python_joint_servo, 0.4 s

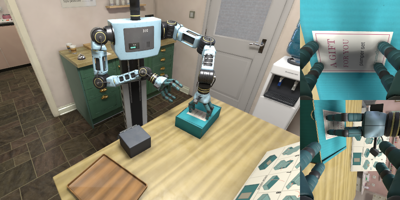R joints 4 12 -52 119 -15 -48 29, 444 88 178, 76 53 -37, 34 17 93, 83, tips 18 -50 131, 19 50 131, -19 50 131, -19 -49 131. L joints 75 33 -91 73 79 -77 68, 552 190 88, 1 1 -100, -89 -45 -2, 84, tips 19 48 131, 19 -53 131, -19 -51 131, -19 47 131. Torso joints 814. Base. Camera 1131 -349 663, -77 32 -55, 38 92 -1
right.servo_j([0.071, 0.201, -0.900, 2.077, -0.264, -0.843, 0.512])
right.gripper.move(0.083)
right.move_thumb(0.018, -0.050, 0.131)
right.move_index(0.019, 0.050, 0.131)
right.move_middle(-0.019, 0.050, 0.131)
right.move_ring(-0.019, -0.049, 0.131)
left.servo_j([1.307, 0.580, -1.586, 1.281, 1.387, -1.349, 1.189])
left.gripper.move(0.084)
left.move_thumb(0.019, 0.048, 0.131)
left.move_index(0.019, -0.053, 0.131)
left.move_middle(-0.019, -0.051, 0.131)
left.move_ring(-0.019, 0.047, 0.131)
torso.move(0.814)
base.move(0.000, 0.000, 0.000)

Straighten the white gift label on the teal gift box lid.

right.servo_j([0.069, 0.201, -0.900, 2.079, -0.266, -0.844, 0.512])
right.gripper.move(0.084)
right.move_ring(-0.019, -0.050, 0.131)
left.servo_j([1.342, 0.629, -1.560, 1.359, 1.412, -1.405, 1.195])
left.gripper.move(0.081)
left.move_thumb(0.019, 0.050, 0.131)
left.move_index(0.019, -0.048, 0.131)
left.move_middle(-0.019, -0.048, 0.132)
left.move_ring(-0.019, 0.050, 0.131)
